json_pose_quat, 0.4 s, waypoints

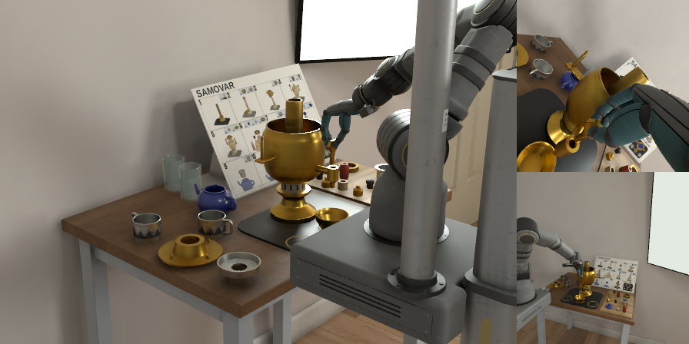R 378 -195 216, 19 0 -98, 98 9 19, 3, tips 13 30 104, 20 47 105, 5 45 105. Base. Camera -587 1065 730, 64 -68 -35, -73 -68 -1
{"arm": {"position": [0.378, -0.195, 0.216], "rotation": [0.068, 0.670, 0.737, 0.064], "gripper": 0.003, "thumb": [0.013, 0.030, 0.104], "index": [0.020, 0.047, 0.105], "middle": [0.005, 0.045, 0.105]}, "base": [0.000, 0.000, 0.000]}

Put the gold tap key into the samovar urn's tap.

{"arm": {"position": [0.380, -0.198, 0.214], "rotation": [0.050, 0.667, 0.742, 0.046], "gripper": 0.000, "thumb": [0.013, 0.043, 0.100], "index": [0.019, 0.041, 0.103], "middle": [0.004, 0.038, 0.102]}}
